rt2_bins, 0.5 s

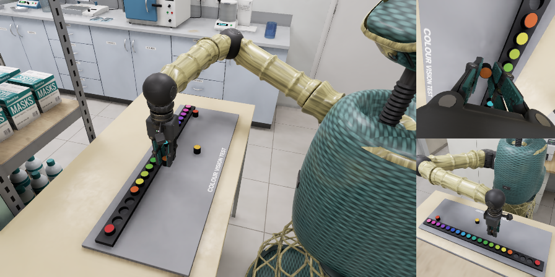R 610 91 944, -1 -1 -100, 100 7 -1, 22. Camera 315 646 1486, 22 -77 -60, -95 -31 4

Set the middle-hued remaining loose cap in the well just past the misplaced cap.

0 153 215 127 127 128 128 255
